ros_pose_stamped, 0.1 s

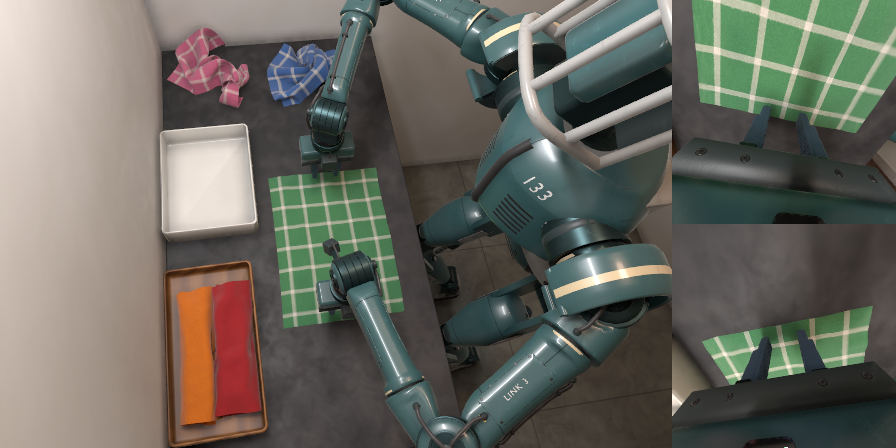R 382 -219 34, 0 -1 -100, -100 -1 0, 37. L 392 101 36, 0 1 -100, -100 -1 0, 37. Camera 511 372 1063, -12 -40 -91, -99 15 6
right_pose: {position: {x: 0.3824, y: -0.2190, z: 0.0335}, orientation: {x: 0.710, y: -0.704, z: 0.001, w: 0.004}}
right_gripper: {position: 0.0369}
left_pose: {position: {x: 0.3916, y: 0.1007, z: 0.0357}, orientation: {x: -0.709, y: 0.705, z: 0.002, w: 0.002}}
left_gripper: {position: 0.0371}

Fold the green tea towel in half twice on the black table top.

right_pose: {position: {x: 0.3824, y: -0.2190, z: 0.0315}, orientation: {x: 0.710, y: -0.704, z: 0.001, w: 0.004}}
left_pose: {position: {x: 0.3916, y: 0.1007, z: 0.0337}, orientation: {x: -0.709, y: 0.705, z: 0.002, w: 0.002}}
